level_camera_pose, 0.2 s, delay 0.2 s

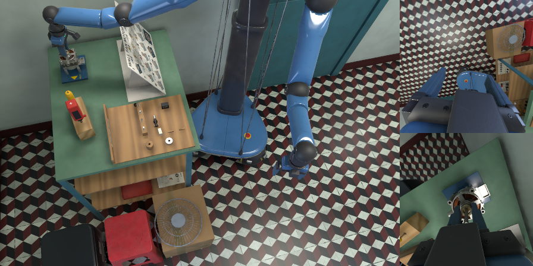R -608 1211 1062, -10 100 0, 5 0 100, 27. L 411 1226 453, 0 100 0, -99 0 15, 94. Base. Camera 1356, 4 89 46, 100 -4 0
R348803515490600500505500600027 L603807363500600500401500515094 B500500500

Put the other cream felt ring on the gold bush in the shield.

R348805515490599500505500600026
